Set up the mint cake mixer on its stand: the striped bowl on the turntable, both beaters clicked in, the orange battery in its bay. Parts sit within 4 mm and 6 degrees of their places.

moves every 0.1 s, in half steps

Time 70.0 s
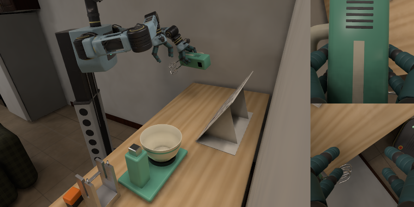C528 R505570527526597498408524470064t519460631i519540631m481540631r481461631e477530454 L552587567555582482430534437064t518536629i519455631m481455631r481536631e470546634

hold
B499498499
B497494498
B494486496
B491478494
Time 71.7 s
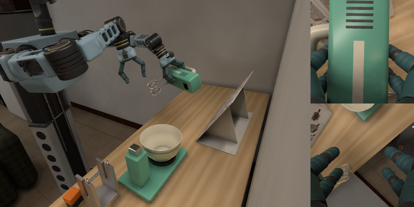C528 R468570450525597495404524483064t519460631i519540631m481540631r481461631e427530378 L520587483552582475422534448064t518536629i519455631m481455631r481536631e447546557

B471433479
B472435480
B473439481
B474443482
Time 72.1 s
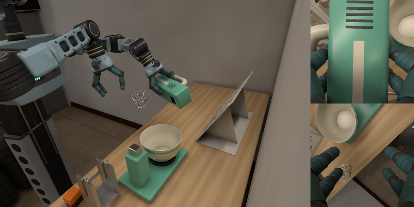C528 R447570415525597493404524490064t519460631i519540631m481540631r481461631e404530350 L500586445550582472418534453064t518536629i519455631m481455631r481536631e435546528

B477447484
B479451485
B482457487
B484464489
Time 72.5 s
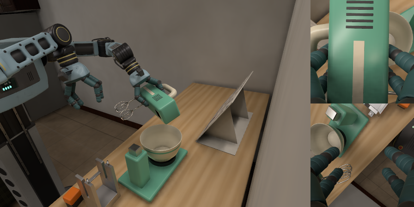C528 R431570393525597492403524494064t519460631i519540631m481540631r481461631e386530330 L486586420549582469416534457064t518536629i519455631m481455631r481536631e424546506

B487471491
R497498506500498500500 B490477493
R497498506 B494485495
B497493498
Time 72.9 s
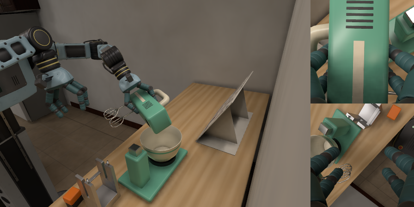C528 R423570383525597492403524495064t519460631i519540631m481540631r481461631e376530320 L478586408548582468416534459064t518536629i519455631m481455631r481536631e419546495

hold
hold
hold
hold
